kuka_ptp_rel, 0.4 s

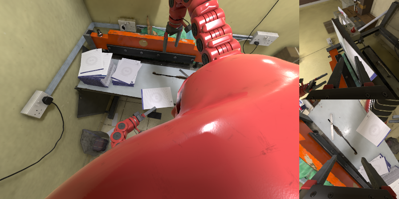R joints 92 35 -36 6 17 -39 -13, 540 -466 260, 0 0 -100, 0 100 0, 80. L joints -5 -8 -28 31 23 -35 -27, 339 -201 40, 10 -95 -29, 27 30 -91, 34. Torso joints 728. Camera 134 -37 734, 36 -24 -90, -56 -83 0

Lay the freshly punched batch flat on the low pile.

R: PTP_REL {A1 -0.07, A2 0.01, A3 0.04, A4 0.00, A5 0.02, A6 -0.01, A7 0.00}
L: PTP_REL {A1 14.59, A2 -3.27, A3 2.12, A4 -2.75, A5 9.22, A6 1.40, A7 -4.09}
L: GRIP(37.0)
